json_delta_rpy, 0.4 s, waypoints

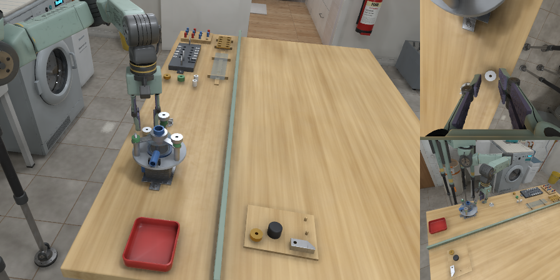R 605 -83 894, 0 -1 -100, -100 -1 0, 35. Camera 617 -852 1413, 17 78 -60, 98 -16 6

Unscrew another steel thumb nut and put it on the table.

{"arm": {"position": {"x": 6.7, "y": -21.7, "z": 99.3}, "rotation": {"roll": 0.4, "pitch": -0.1, "yaw": -43.7}}}
